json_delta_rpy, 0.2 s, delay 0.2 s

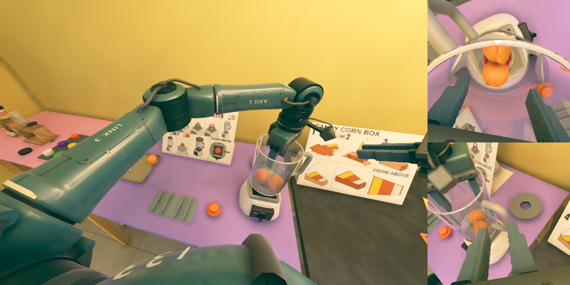R 436 -261 378, 53 61 -59, 76 -65 1, 21. L 471 -90 273, -1 1 -100, -83 55 1, 66. Base. Head 15 40. Camera 112 22 607, 74 20 -64, 26 -97 0

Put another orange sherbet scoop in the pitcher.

{"left": {"position": {"x": 2.1, "y": 21.0, "z": 35.0}, "rotation": {"roll": -2.3, "pitch": 1.3, "yaw": 9.0}}}
